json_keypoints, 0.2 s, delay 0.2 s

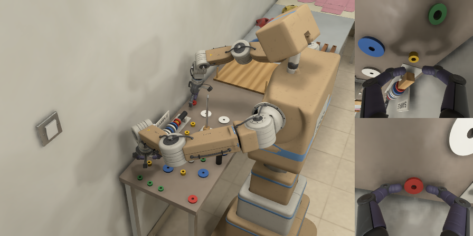R 558 -237 3, 14 3 -99, -19 98 0, 46, tips 0 -32 130, 0 31 130. L 518 258 36, 21 -36 -91, 86 51 0, 31, tips 0 24 130, 0 -23 130. Base. Camera -219 1226 1275, 40 -66 -64, -87 -50 -2
{"right": {"points": [541.2, -239.9, 121.7, 563.8, -269.2, 2.8, 551.4, -204.1, 2.9], "thumb": [0.0, -31.7, 129.9], "index": [0.0, 31.2, 130.3]}, "left": {"points": [492.3, 301.1, 145.2, 539.7, 270.4, 36.2, 495.9, 244.6, 36.3], "thumb": [0.0, 24.1, 130.1], "index": [0.0, -23.2, 130.4]}, "base": [0.0, 0.0, 0.000]}

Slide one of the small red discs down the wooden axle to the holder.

{"right": {"points": [541.1, -239.6, 116.7, 563.7, -267.0, -2.1, 552.1, -205.9, -2.1], "thumb": [0.0, -26.7, 129.9], "index": [0.0, 26.0, 130.1]}, "left": {"points": [492.2, 301.0, 145.3, 539.7, 270.4, 36.4, 495.7, 244.5, 36.5], "thumb": [0.0, 24.4, 129.8], "index": [0.0, -24.1, 130.5]}, "base": [0.1, -0.1, 0.000]}
